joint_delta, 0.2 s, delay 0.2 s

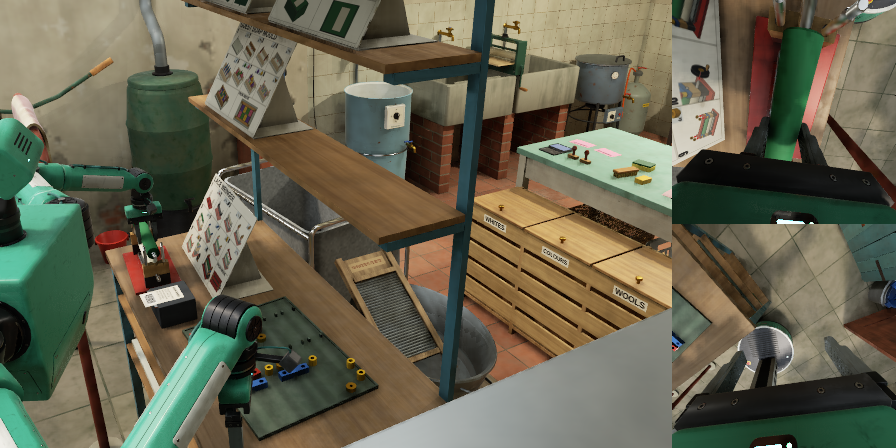R joints 72 53 -52 116 -90 115 -121, 505 -278 1186, 0 0 -100, 0 -100 0, 110. L joints 90 129 -107 90 91 -73 -108, 96 814 983, 0 -1 -100, -93 -37 0, 39. Torso joints 747. Base. Camera 621 -1097 1957, 5 90 -44, 100 -5 0

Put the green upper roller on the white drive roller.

R502500501499502502500500 L507501493499495502499490 T498
